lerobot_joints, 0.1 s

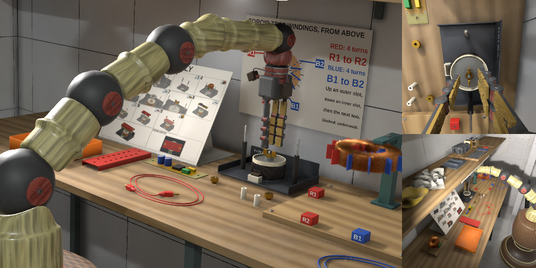R joints 2 51 6 38 0 85 89, 833 -33 115, -1 0 -100, 100 -3 -1, 36. Torso joints 31. Base. Camera -682 -997 585, 76 60 -25, 63 -77 6
{"j1.pos": 2.4, "j2.pos": 50.9, "j3.pos": 5.6, "j4.pos": 38.2, "j5.pos": 0.0, "j6.pos": 85.3, "j7.pos": 89.1, "grip.pos": 27, "t1.pos": 31.1, "forward.pos": 0.0, "left.pos": 0.0, "turn_left.pos": 0.0}

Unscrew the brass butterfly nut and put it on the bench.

{"j1.pos": 2.5, "j2.pos": 50.5, "j3.pos": 6.4, "j4.pos": 39.2, "j5.pos": 0.0, "j6.pos": 84.0, "j7.pos": 89.0, "grip.pos": 27, "t1.pos": 31.1, "forward.pos": -0.2, "left.pos": -0.1, "turn_left.pos": 0.0}
